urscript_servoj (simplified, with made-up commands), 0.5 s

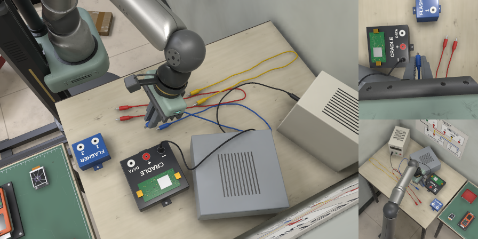R joints 64 24 -7 78 -20 84 -70, 153 -517 117, -39 -4 -92, -6 100 -2, 11. Torso joints 278. Base. Camera 80 -816 757, 19 38 -90, 91 -42 1
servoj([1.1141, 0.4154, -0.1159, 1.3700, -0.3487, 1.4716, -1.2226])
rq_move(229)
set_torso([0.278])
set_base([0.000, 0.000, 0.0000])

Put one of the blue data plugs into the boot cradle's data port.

servoj([1.5116, 0.3771, -0.0682, 1.3840, 0.2419, 1.3850, -1.6433])
rq_move(254)
set_base([0.000, 0.000, -0.0002])
